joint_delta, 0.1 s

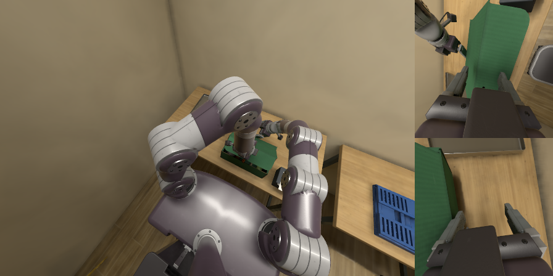R joints -9 83 -4 60 -125 -31 48, 638 1 100, 27 47 -84, 95 0 30, 92. L joints -36 10 42 116 26 -22 -84, 393 -2 237, 52 -17 -84, -85 -1 -53, 69. Torso joints 853. Base. Camera 2 33 893, 44 26 -86, 50 -87 0

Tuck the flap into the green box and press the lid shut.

R500500502502504502496501 L497520528480475467530500 B500500500
